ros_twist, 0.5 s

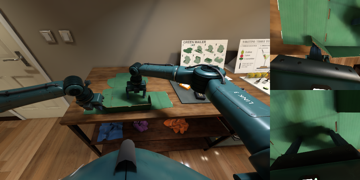R 540 -42 15, 0 0 -100, 2 -100 0, 96. L 435 170 45, 22 -17 -96, -12 -98 15, 0. Base. Camera 109 -6 457, 75 -5 -66, -7 -100 0

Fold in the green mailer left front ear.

right_twist: {linear: {x: 0.000, y: 0.000, z: 0.000}, angular: {x: 0.00, y: 0.00, z: 0.00}}
right_gripper: {position: 0.096}
left_twist: {linear: {x: 0.049, y: -0.096, z: 0.024}, angular: {x: -0.01, y: 0.48, z: -0.41}}
left_gripper: {position: 0.000}
cmd_vel: {linear: {x: 0.000, y: 0.000}, angular: {z: 0.000}}
